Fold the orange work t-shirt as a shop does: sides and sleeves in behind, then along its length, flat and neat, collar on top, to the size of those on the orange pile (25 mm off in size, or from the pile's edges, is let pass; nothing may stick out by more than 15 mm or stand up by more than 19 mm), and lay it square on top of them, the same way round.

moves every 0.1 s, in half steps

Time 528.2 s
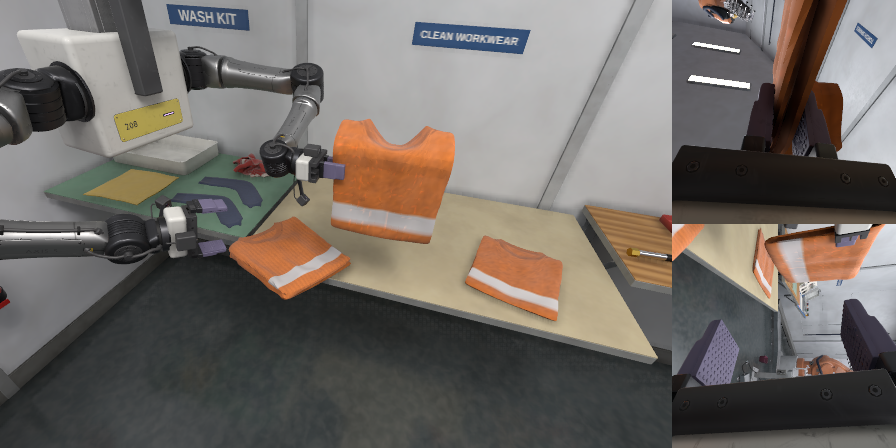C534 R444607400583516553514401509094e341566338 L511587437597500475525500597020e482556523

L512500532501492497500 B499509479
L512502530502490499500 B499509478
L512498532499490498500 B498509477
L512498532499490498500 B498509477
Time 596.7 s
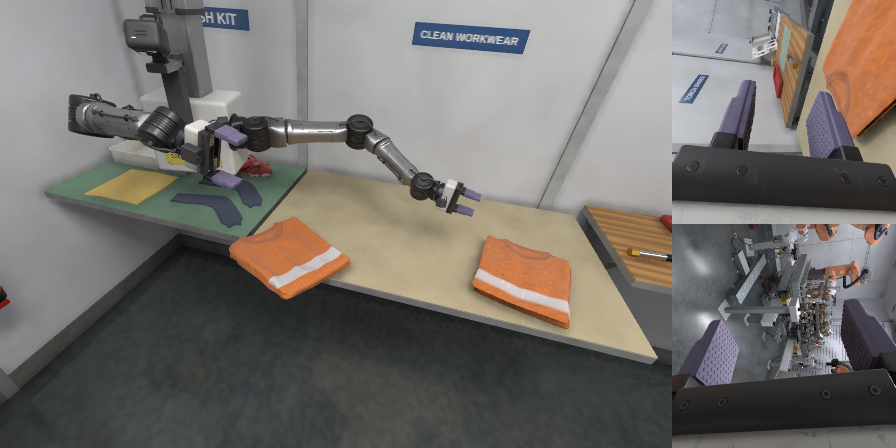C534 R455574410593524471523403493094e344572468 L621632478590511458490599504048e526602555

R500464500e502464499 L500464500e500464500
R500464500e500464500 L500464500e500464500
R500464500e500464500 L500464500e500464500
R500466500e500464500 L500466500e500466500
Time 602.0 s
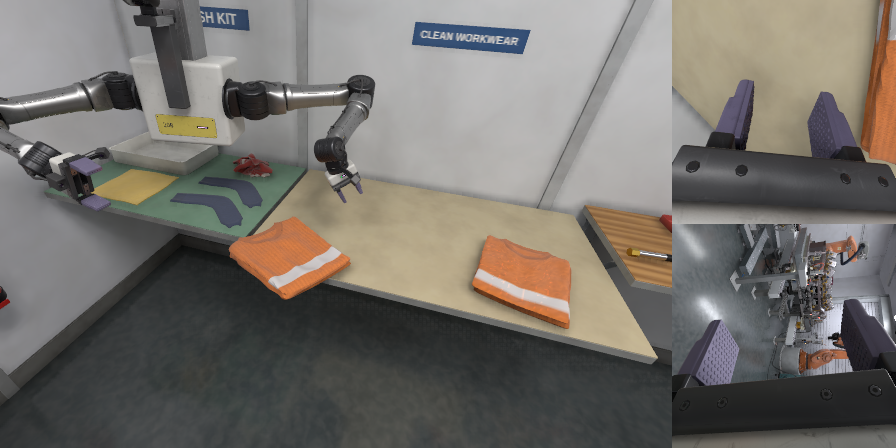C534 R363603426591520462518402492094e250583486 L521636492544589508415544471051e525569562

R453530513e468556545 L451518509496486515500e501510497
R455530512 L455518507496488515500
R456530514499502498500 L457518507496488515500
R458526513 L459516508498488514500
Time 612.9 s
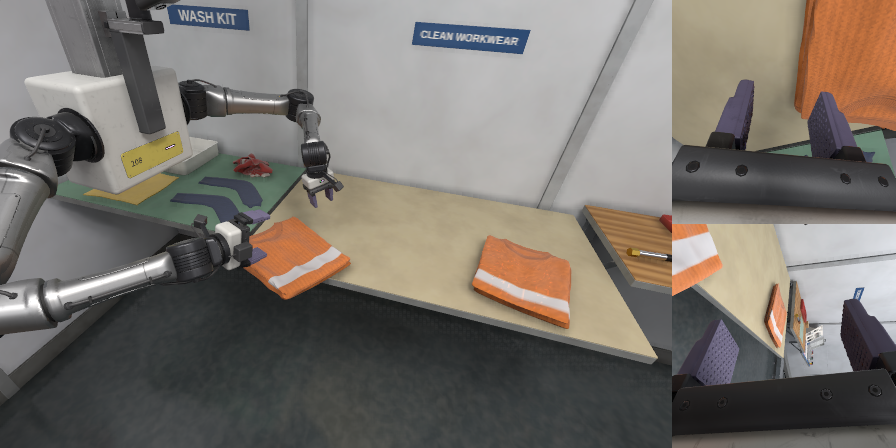C534 R464619411563518576512402513094e363607336 L495645496515598510417518448051e469585570

L504500485500504500500 B500495512
L502502486500506500500 B501496512
L507500486 B500496511
L506498489500504500500 B500496510
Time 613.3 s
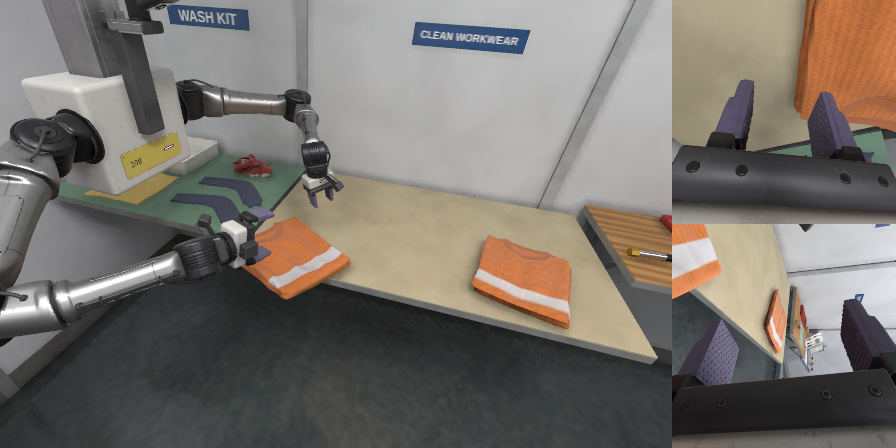C534 R465619413560518578511402514094e367607335 L495645496515598510417518447051e467585569

L499500489500504500500 B500497509
L505500487499504498500 B500497509
L504500489 B500497508
L505500491500502500500 B500497507
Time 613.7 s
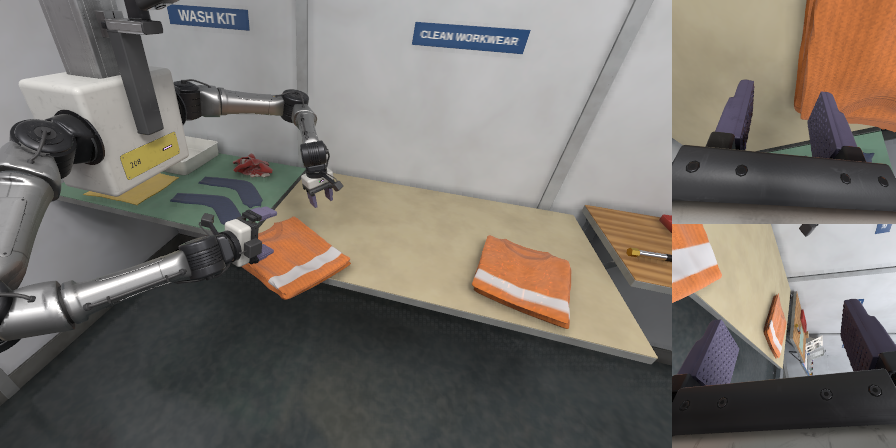C534 R467619415558518580511402514094e371607334 L495645496516598509417518447051e465586569

L501500493 B500498506
L503500492500504500500 B500498506
L502500495 B500498506
L502500495 B500498505
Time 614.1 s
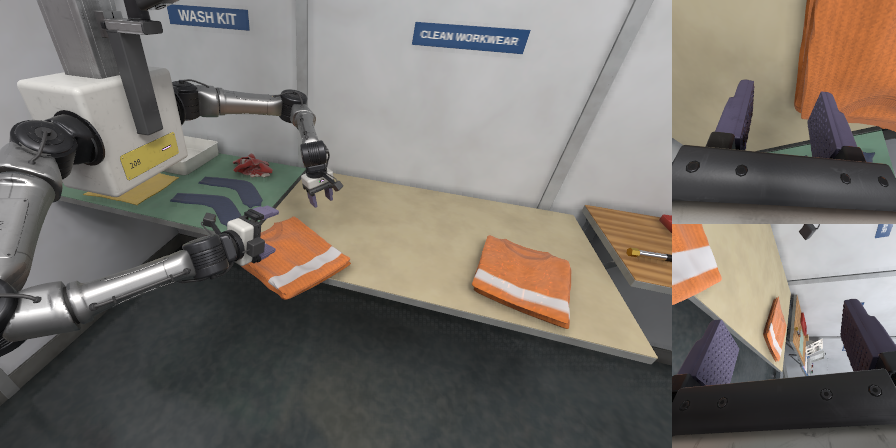C534 R467619416556518581511402514094e373607333 L495645496516598509417518448051e463586569

L501500493 B500498504
L502500495500502500500 B500499503
L501500497 B500499503
hold
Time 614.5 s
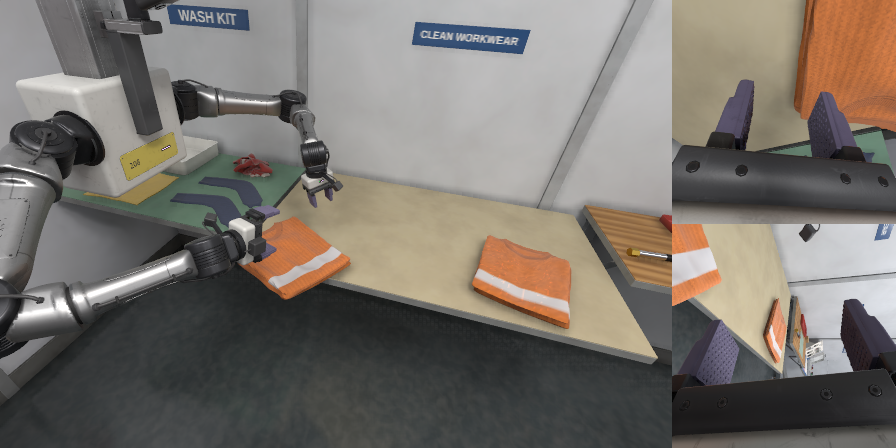C534 R468619416556518581510402514094e375607333 L495645496516598509417518448051e462586568

L499500498
L502500499
L505500502500502500500e500494500 B500499501
L506500504e499494503
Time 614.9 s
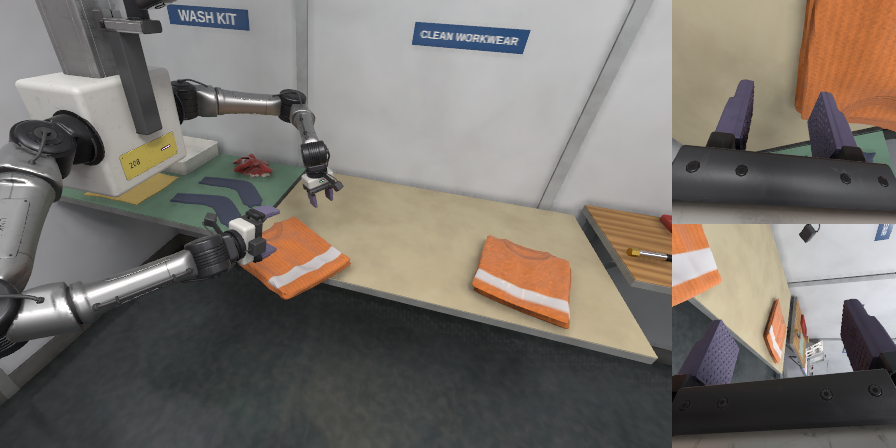C534 R468619416555518581510402514094e375607333 L495645496516598509416518448051e462585568

L503500503e499498503 B500497502
L503502505e499500503 B500496502
L504500505500502500500e498498505 B500494503
L504500505e499498503 B500493503
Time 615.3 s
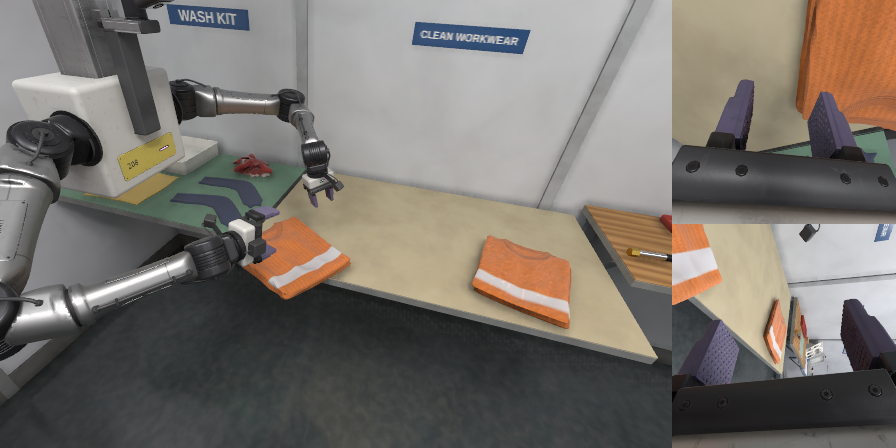C534 R468619415555518582510402514094e375607331 L496645497516598509416518448051e461585568

L505500506500502500500 B500493504
L505500506 B499492504
L507500510500502500500 B499490505
L506500508 B500489505
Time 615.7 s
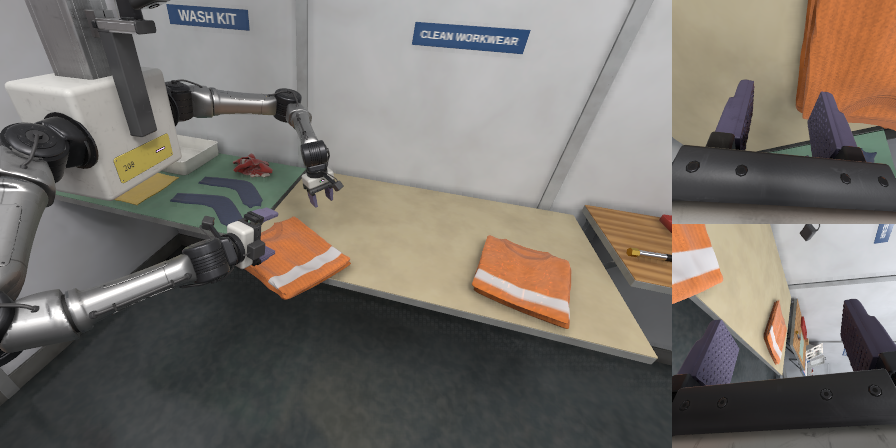C534 R467619413554518582510402515094e376607328 L495646497515598509416518448051e458585567

L510500507500502500500 B500488506
L511500510500504500500 B499488506
L508500514 B499487507
L508500514500502500500 B500486507
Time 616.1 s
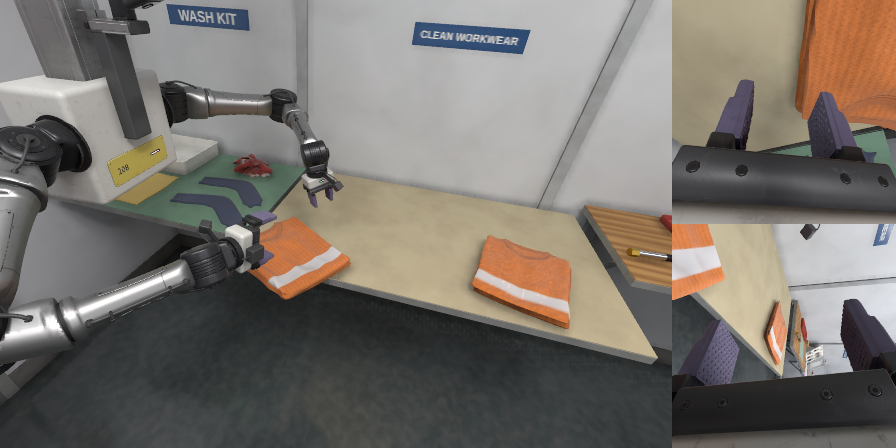C534 R467619410552518583510402515094e377607323 L495646497515598509416518448051e454585565

L512500512500502500500 B499485507
L514500511500504500500 B498485507
L508502514 B499485508
L513500514500502500500 B499484508
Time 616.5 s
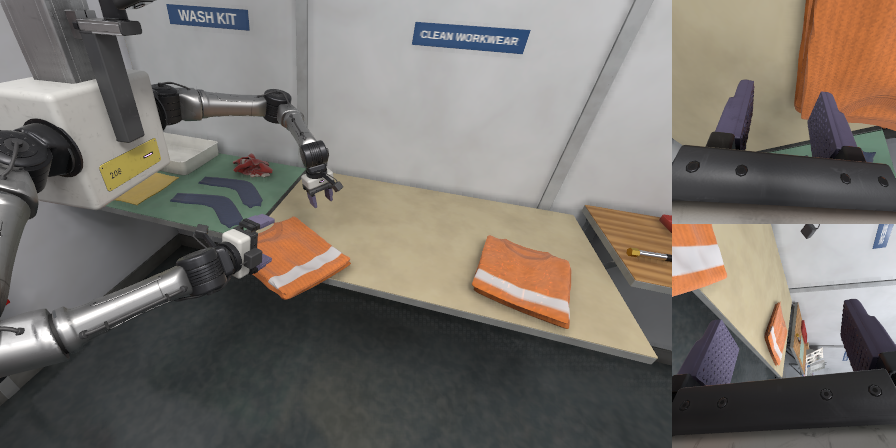C534 R466619406550518585510402515094e379607318 L495646496515598509416518448051e449584562

L517498514500504500500 B499483508
L513500514500504500500 B499483508
L513500514500504500500 B498484509
L514500516 B498484509
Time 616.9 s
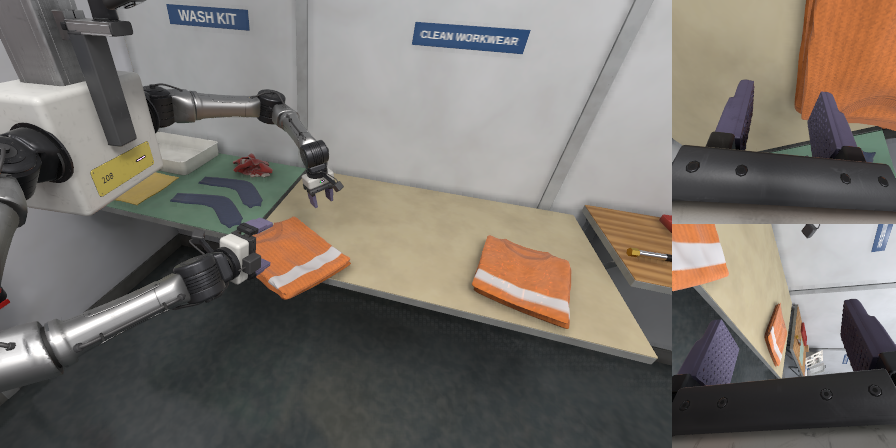C534 R466619402548518586509402515094e380607311 L495646496515598509416518448051e444584559

L514500516500502500500 B498483508
L515500513500504500500 B498483508
L514500511500504500500 B498484508
L515500513 B498484508
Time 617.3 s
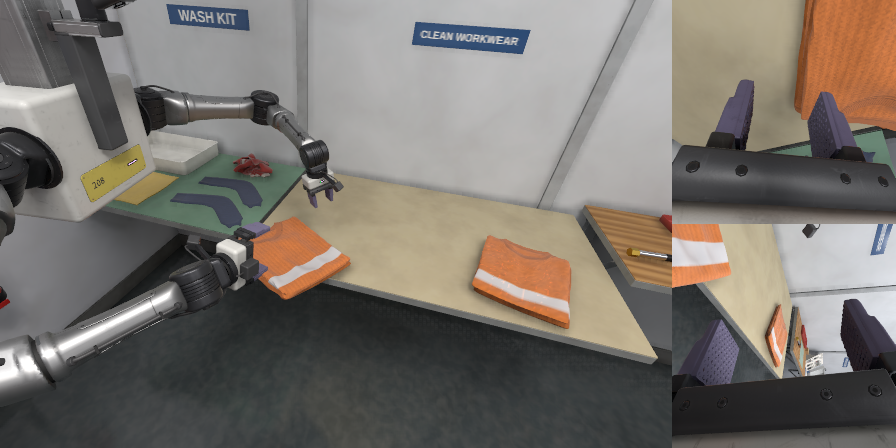C534 R465619398546518587509402516094e382607305 L495646496515598509416518448051e439584555

L514498516500502500500 B498484508
L515500513500504500500 B498485508
L514500511 B498485508
L514500511500502500500 B497486507
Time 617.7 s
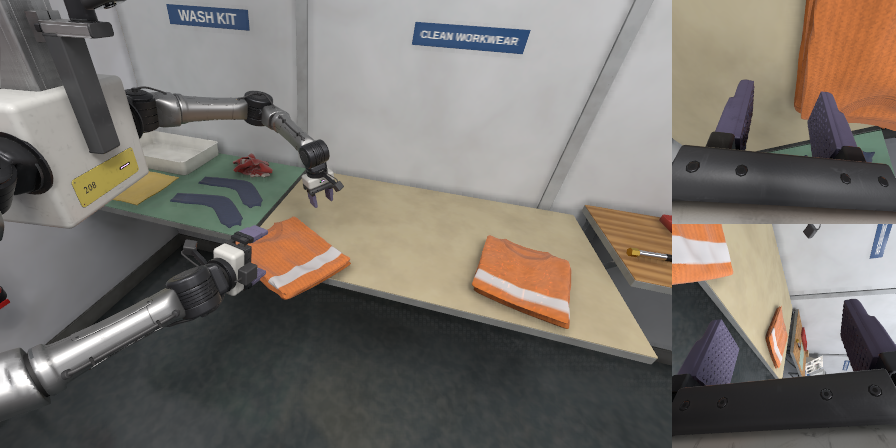C534 R464619395544518588508402516094e384607300 L495645496515598509417518448051e434584551

L514500511500504500500 B497487507
L509502511 B498488506
L511500510 B498488506
L510498508500502500500 B498489505
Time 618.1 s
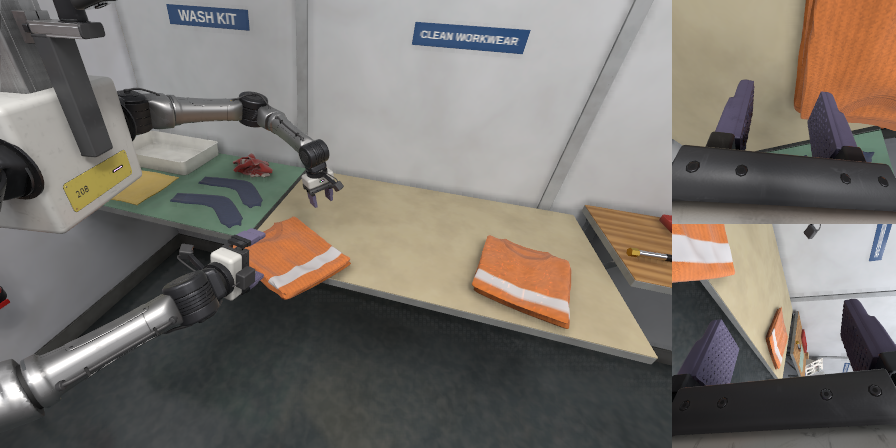C534 R463619392542518589508402516094e384607295 L495645496515598509417517448051e430584547

L508500507 B498490505
L509500509500502500500 B499491505
L510500507 B499492504
L509500505 B498494503
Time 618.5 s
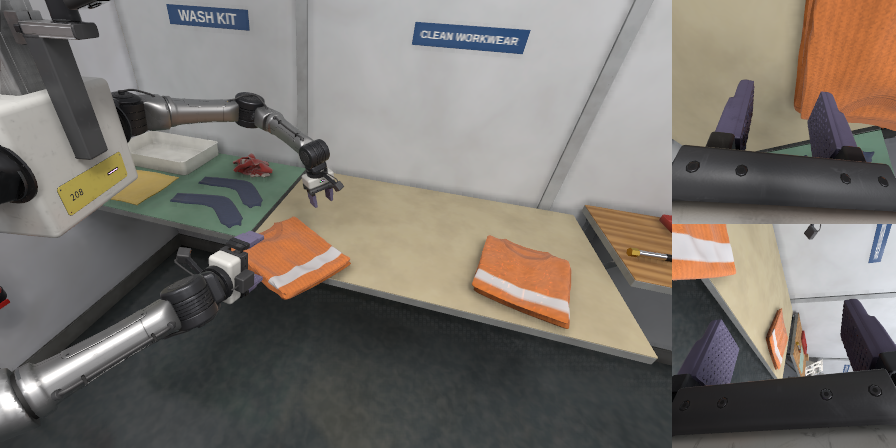C534 R463619390541518590508402516094e385607292 L495645496515598509417517448051e428584545

L503500503500502500500 B499495503
L503500505 B500495503
L506498504 B499496502
L503500501
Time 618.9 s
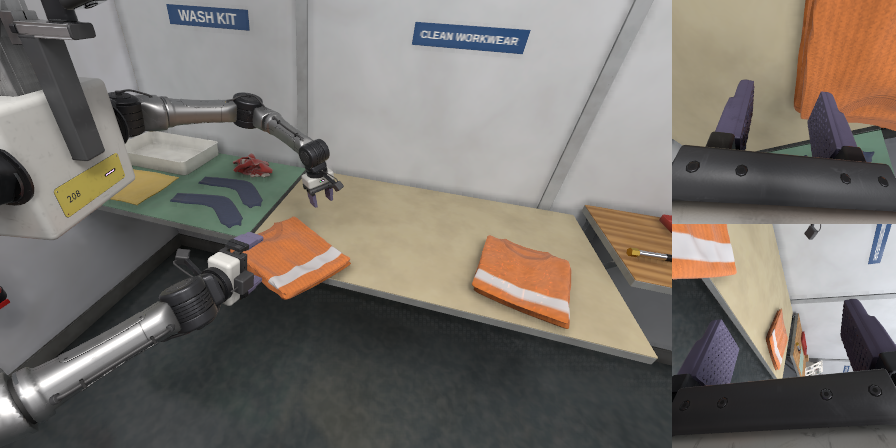C534 R463619389540518590508402516094e386607290 L495645496515598509416517448051e426584543

L498502501
hold
hold
hold
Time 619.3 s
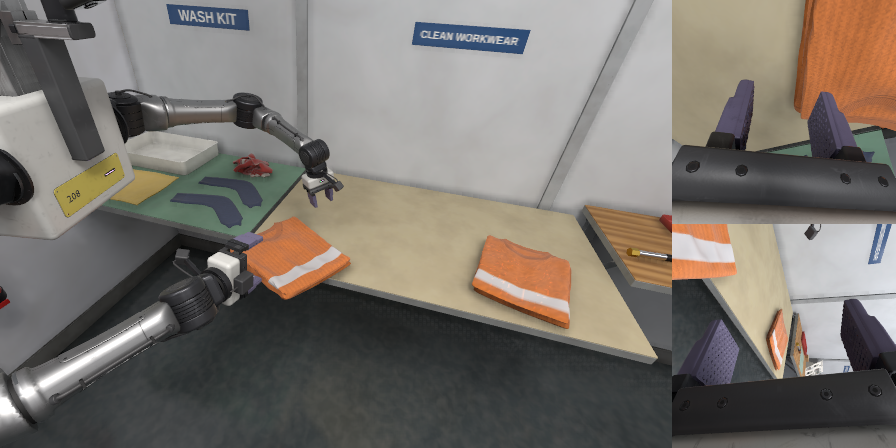C534 R463619389540518590508402516094e386607290 L495645496515598509416517448051e426585543

hold
hold
hold
hold
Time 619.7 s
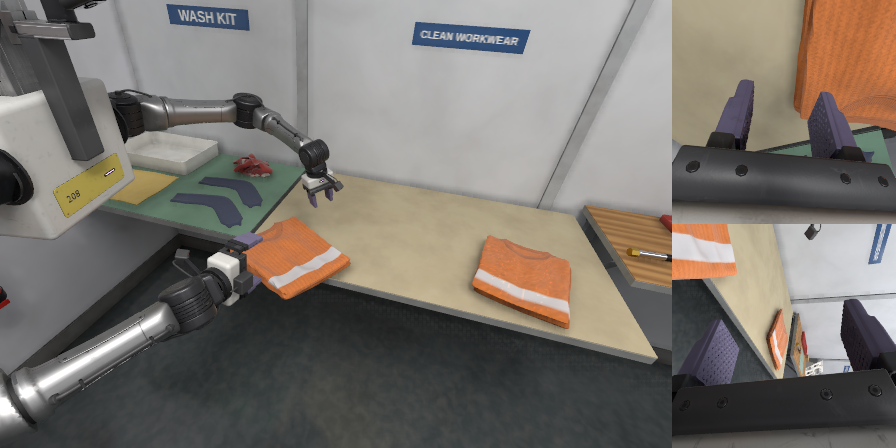C534 R463619389540518590508402516094e386607290 L495645496515598509416517448051e426585543

R504504498500502500500
R514508496498506501500
R525516493498510501500
R535522490498516501500e508508507
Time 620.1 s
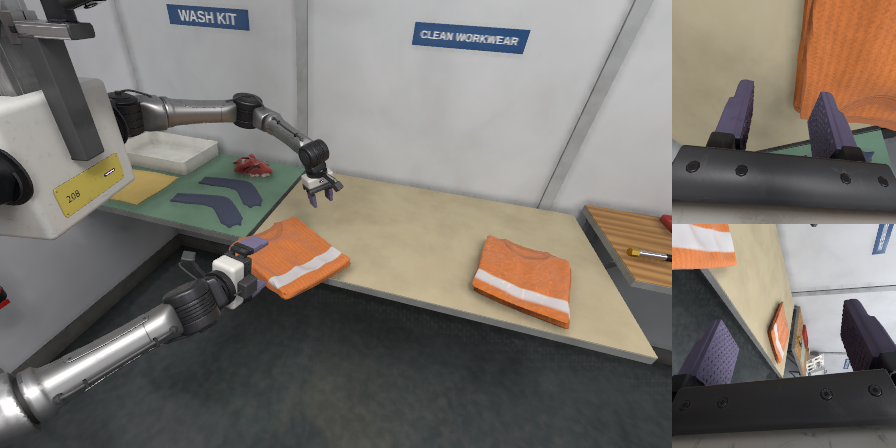C534 R467621388545519587509402517094e387606290 L495645496515598509416517448051e426585543

R542528487500520500500
R550530484500522500500
R555534481499524498500e519506513
R559534480502528495500e518510516
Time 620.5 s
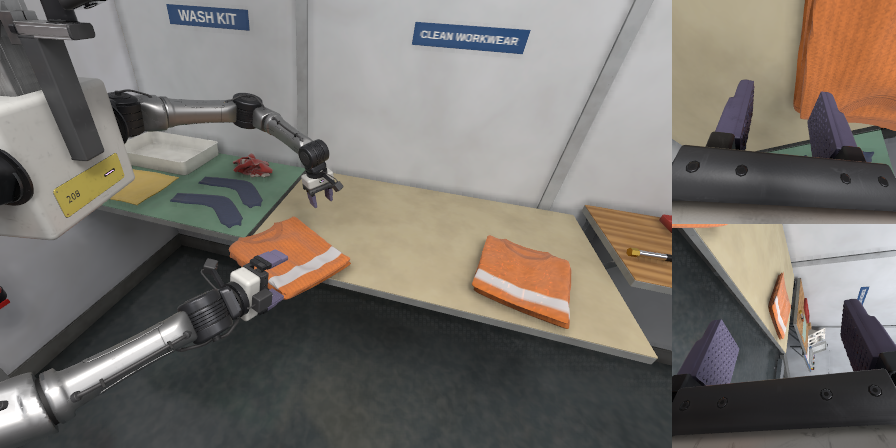C534 R478628384560518578511402515094e390609293 L495646496515598509416517448051e426585543

R559534480506528493500
R557530480506524489500e524508520
R553528482507520486500e524508520
R545524488510514482500
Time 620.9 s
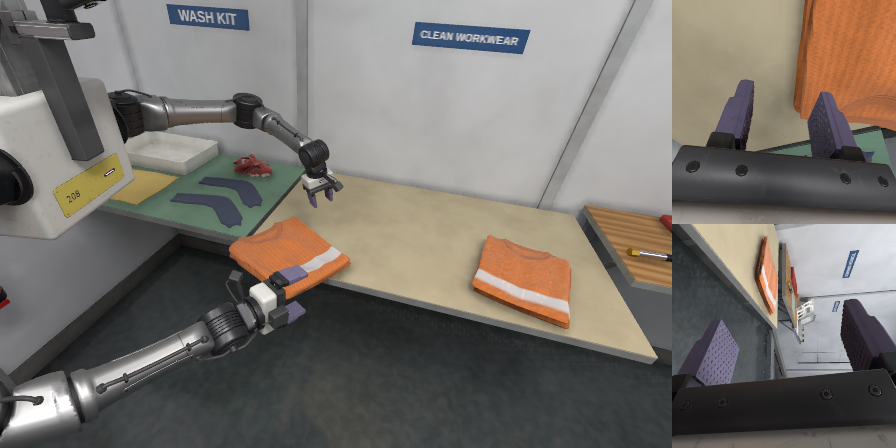C534 R490634381573508568504400508094e395611297 L495645496515598509416517448051e426585543

R538520496511508482500
R527520505511500482500e525512526
R516520515511492480500e524514529
R501522522511484482500e524512529
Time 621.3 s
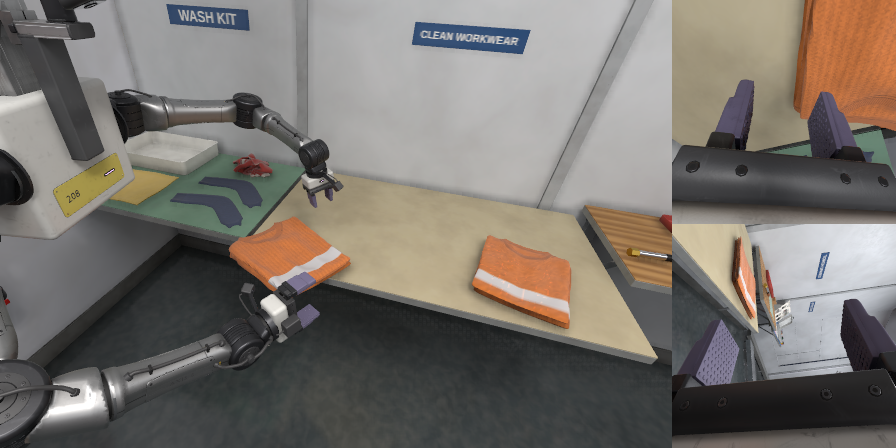C534 R495639383571491569489401499094e401613303 L495645496515598509416517448051e426584543

R489524529510474484500e523510527
R478530534506468489500e523510527
R468534537501462493500e523508527
R461538535498458496500e523504527
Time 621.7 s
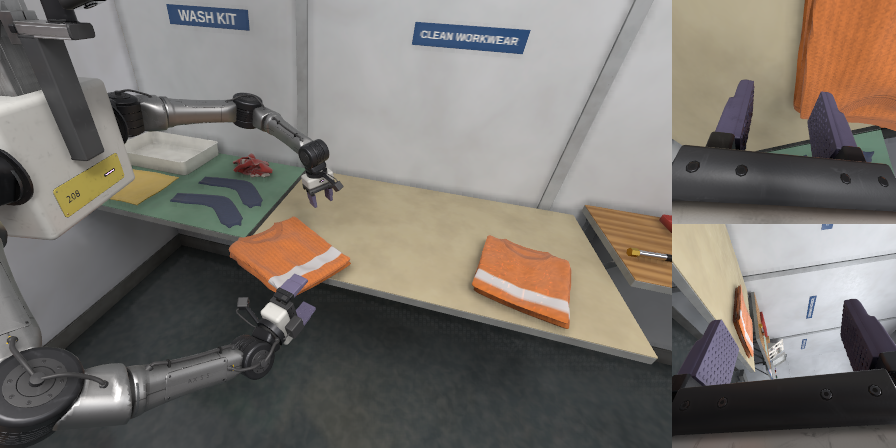C534 R489645390550483585482402491094e406615309 L495645496515598509416517448051e426585543

R458544533496456502500e521504526
R455546527494458505500e520504524
R455548521491460509500e516502521
R457546516487462510500e516502521
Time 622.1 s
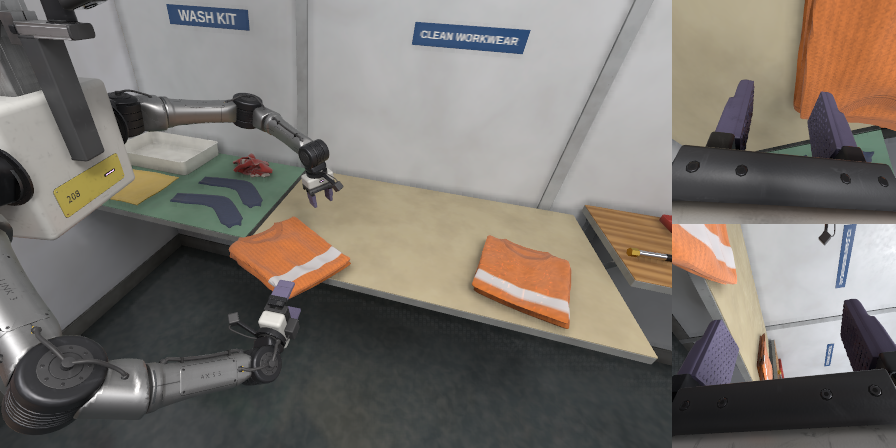C534 R479656395522490597490401492094e410616314 L495645496515598509416517448051e426585543

R460542509485466511500e513502518
R465536505487472510500e511500515
R472532502489478509500e509500511
R480522500491484509500e509500509
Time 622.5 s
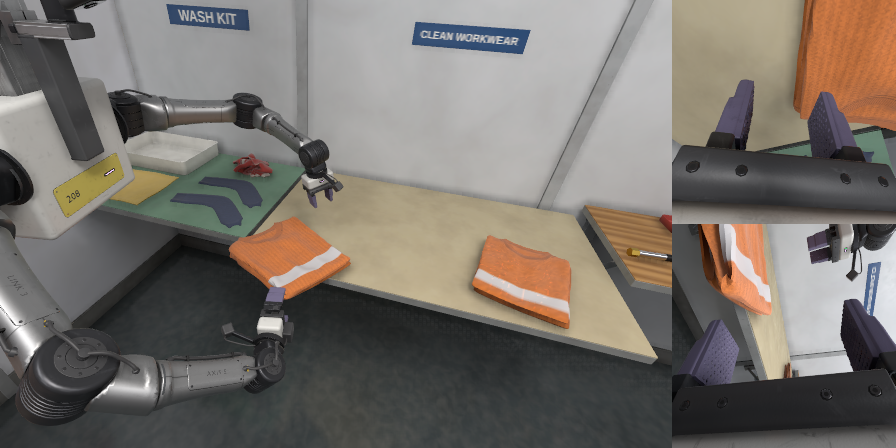C534 R472663396503500600498400500094e412616318 L495646496515598509416517448051e426585543

R487514500494490505500e504500505
hold
R498502501500498500500
hold
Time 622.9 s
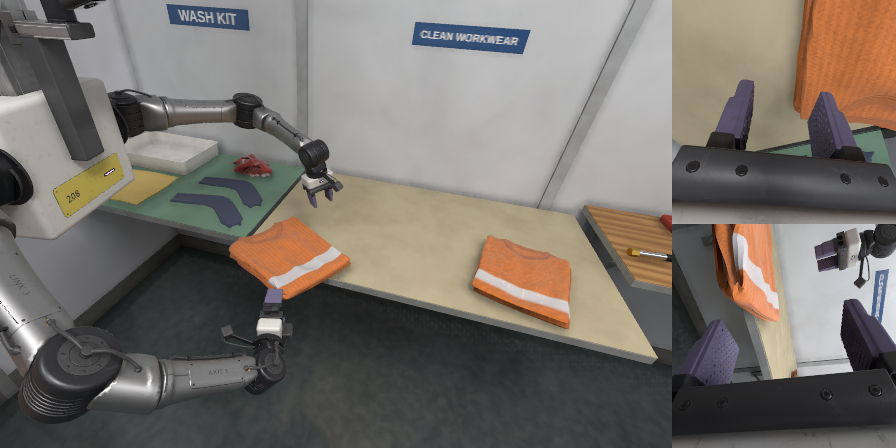C534 R471665396499502600500400502094e413616318 L495646496515598509416517448051e426585543

hold
L500502500
R501504502 L495508503499498503500
R501510506 L489516505495496504500
R501514511 L486522508494496507500
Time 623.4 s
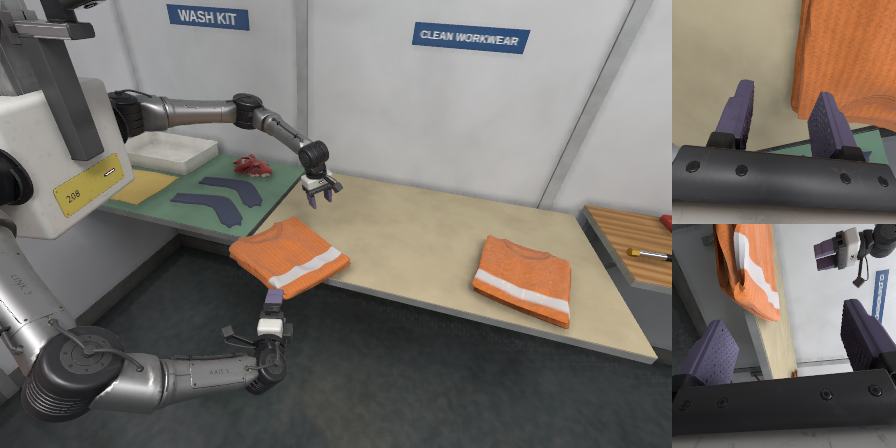C534 R471665396499502600500400502094e413617319 L494647496513599508417516447051e426585544

R500514513 L484524509494496507500
R500516513 L481528511495494509500
R500518515 L479532512493494510500
R500520515501498502500 L479534512493494510500
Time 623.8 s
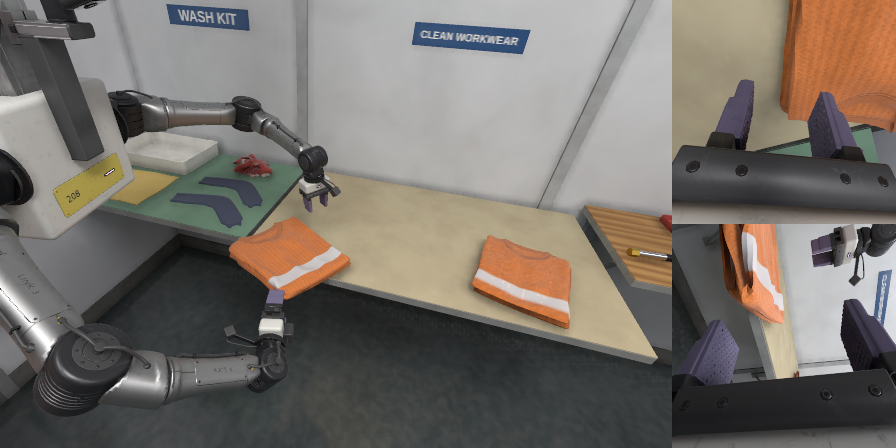C534 R471669400499502600500400502094e413620323 L490653499506600504418507443051e424588545

R501520517 L477534513492492510500
R501520517502500499500 L477534513492492510500
R501520517 L477536513492492510500
R500520515 L479534512493494510500
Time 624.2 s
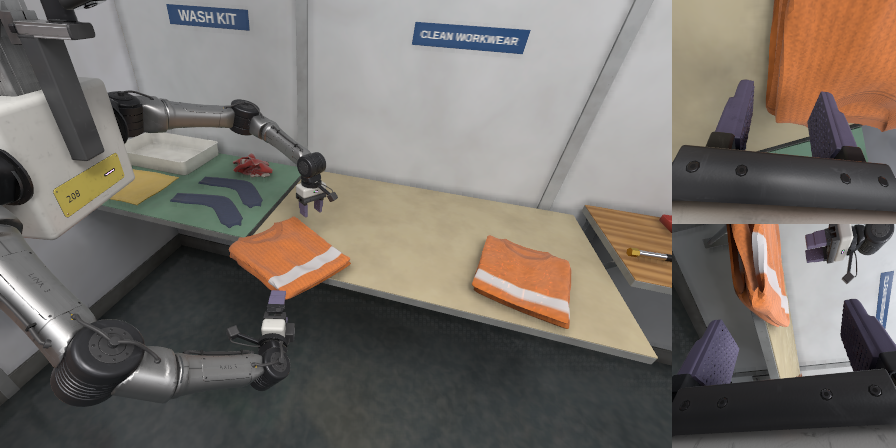C534 R471674403498500600500400500094e414624328 L485661501499600498422497438051e421592547

R500518515 L478532510493494510500
R500516513500498500500 L482528508493494510500
R499516512 L483526510494494507500
R501514511 L486522508496496506500
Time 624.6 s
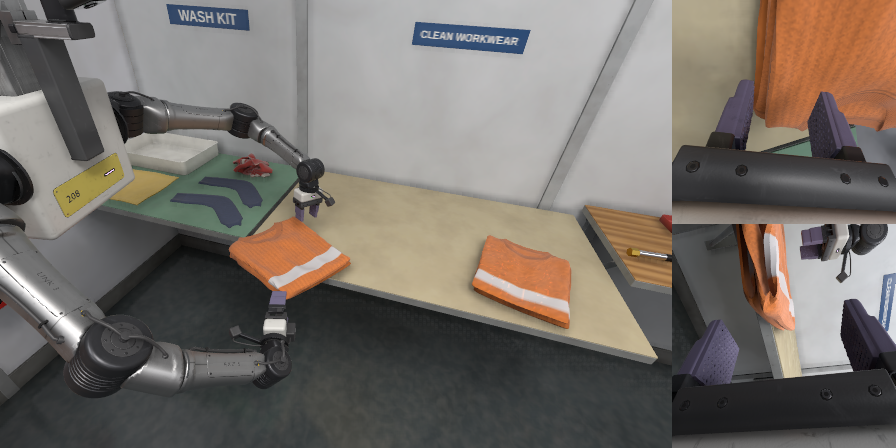C534 R471677406497500600500400500094e415626333 L481668503492599493425489435051e419595549

R502512508 L487518506496496506500
R500506504 L495510503
hold
hold
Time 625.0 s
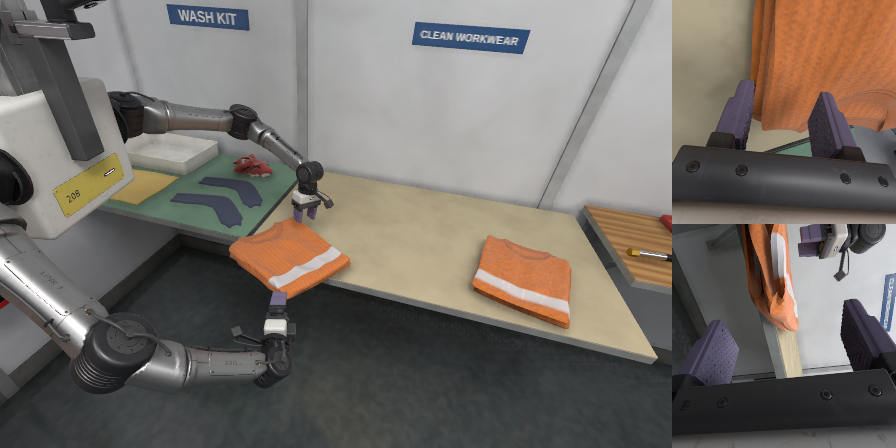C534 R471679408498500600500400500094e415627334 L479670504490599491427486434051e418597549

hold
L498506501498500501496
L499510503495500504500
L497516503494500507500
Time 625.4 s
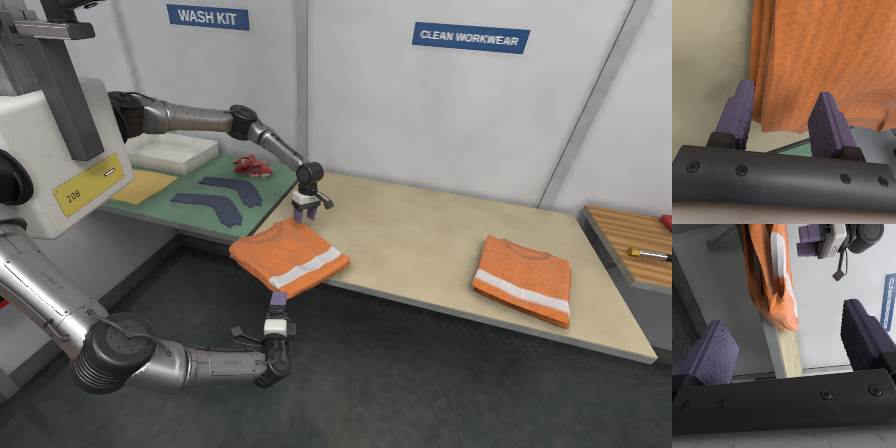C534 R471679408498500600500400500094e415627334 L479671505488599489427484434051e418597549

L499518503495502504500e506506493
L499520503495502504500e504504494
L499518503494500505500
L497516503494500507500
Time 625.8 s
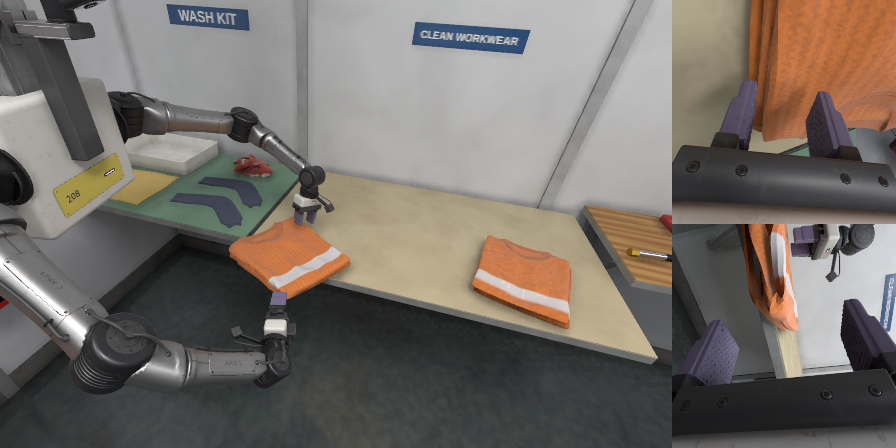C534 R471679407498500600500400500094e415627334 L479675505484598485427478435047e419599547

L498512501
L500508500498500501500
hold
hold
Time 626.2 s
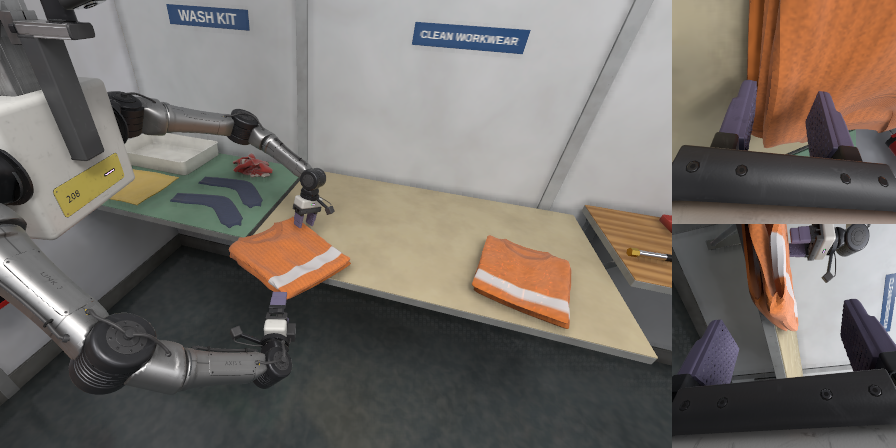C534 R471679407498500600500400500094e415627334 L478677505482597484427476436047e419600547

hold
L500500500
L500504500
L501508502501500502500
L500508500
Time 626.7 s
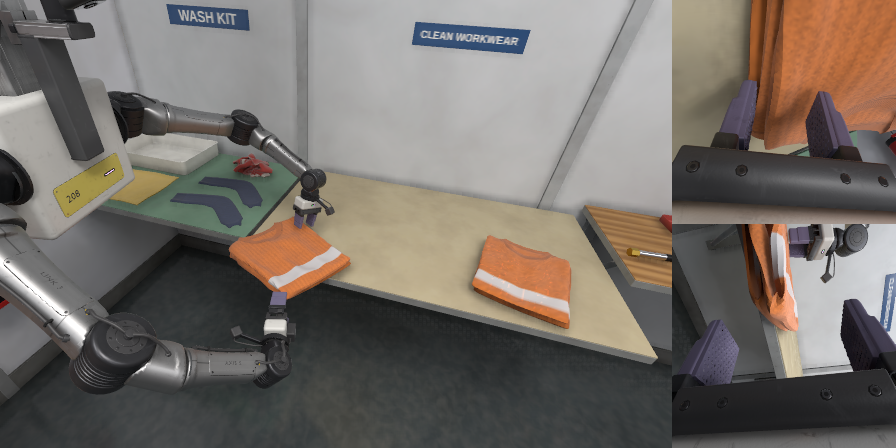C534 R471679408498500600500400500094e415627334 L478678506482597484428476435047e419601546

L500508500
L500508500
L500508500
L500508500
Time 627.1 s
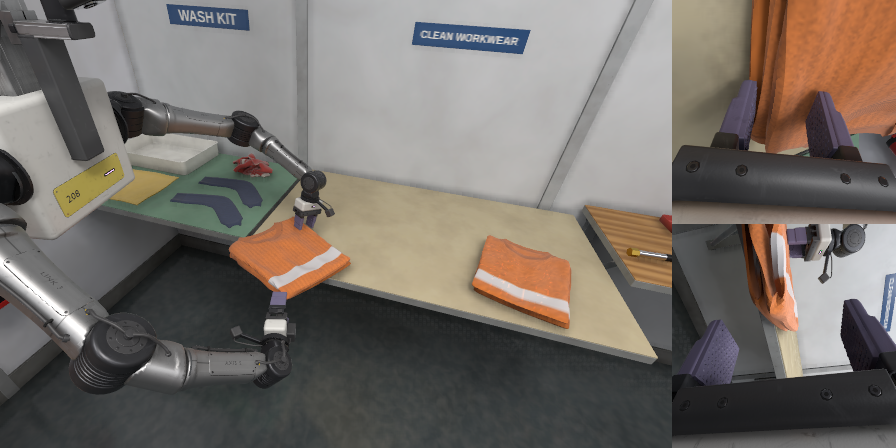C534 R471679408498500600500400500094e415627334 L478680506482597484428476436047e420602546

L500508500
L500508500500498500500
L500508500
L500508500
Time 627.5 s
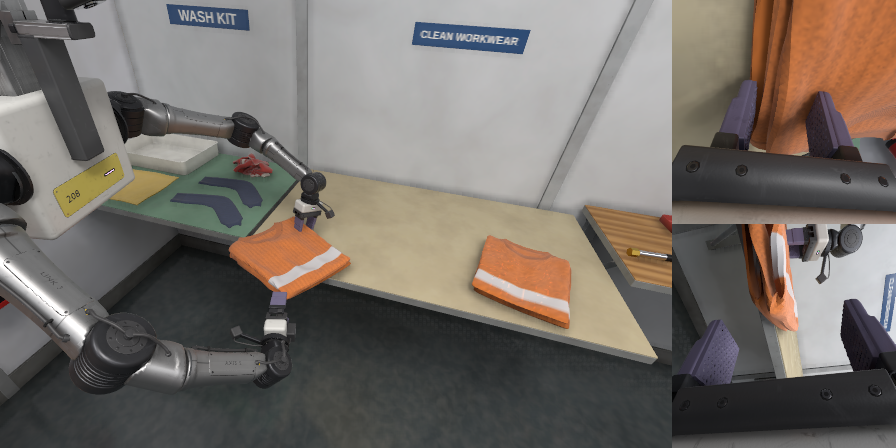C534 R471679408498500600500400500094e415627334 L478682506482597484428475435047e420603545

L500506500
hold
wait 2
L497502499499500503460
L496502495495502504460
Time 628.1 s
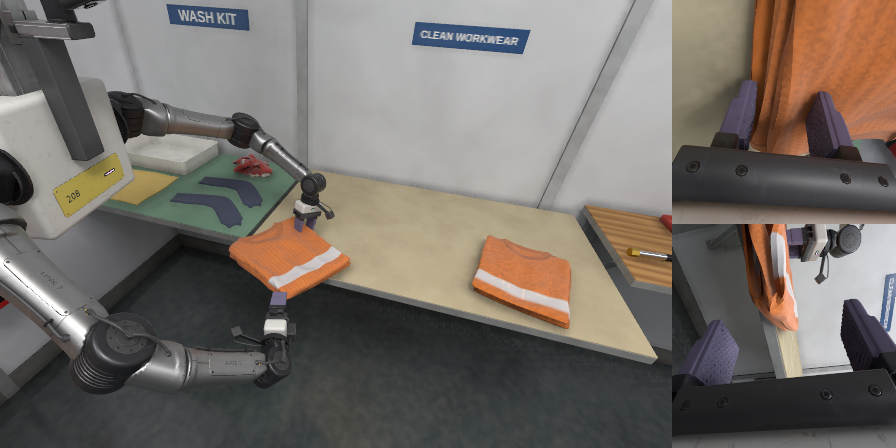C534 R471679408498500600500400500094e415627334 L478682506481597483428475435047e420603545

L492502493493502508460
L492500493491500509500
R500500500
L497502499497500503490
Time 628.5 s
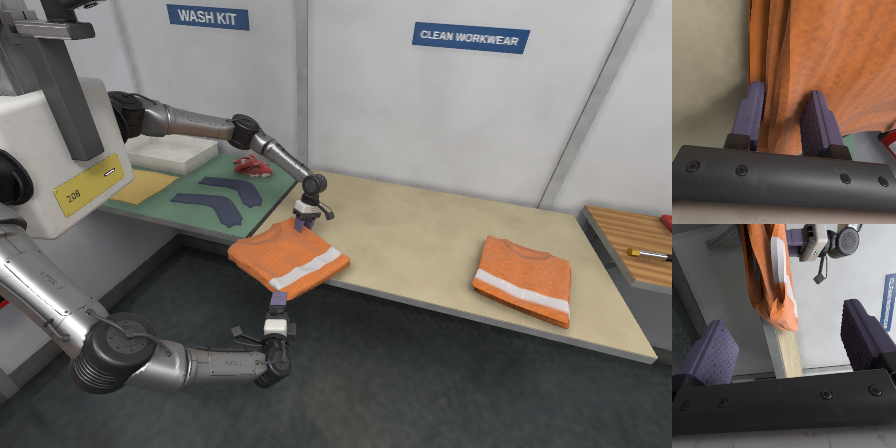C534 R471679408498500600500400500094e415627334 L477683504477595479429468437031e420604544

L500502500499500503490
L500500500500500500490
L499500498500500500490
L500502500500500500490
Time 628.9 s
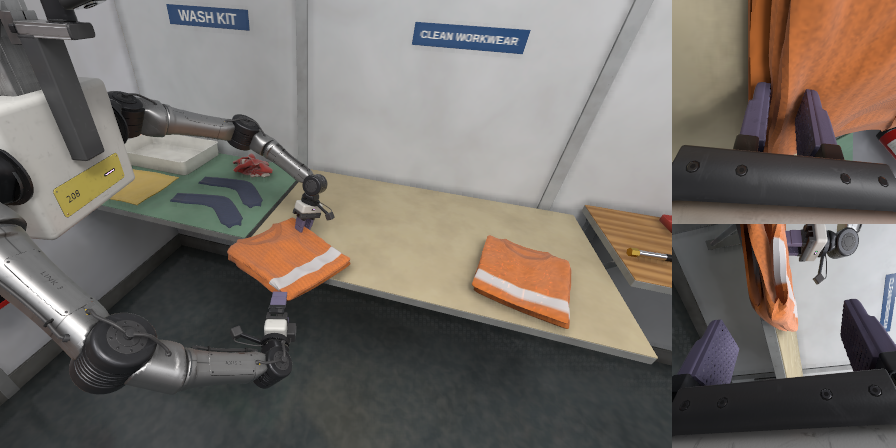C534 R471679408498500600500400500094e415627334 L477683504476594478430467437022e420605544

L500500500500500500490
L500500500500500500493
L498502501500500500490
L499502498500500500490
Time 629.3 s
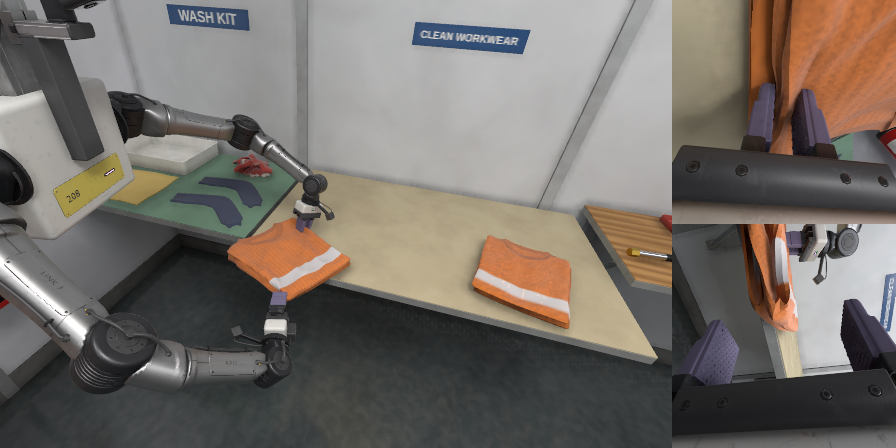C534 R471679408498500600500400500094e415627334 L477683504476594478430467437016e420605544

L500500500500500500492
L499502498500500500495
L499502498500500500495
hold
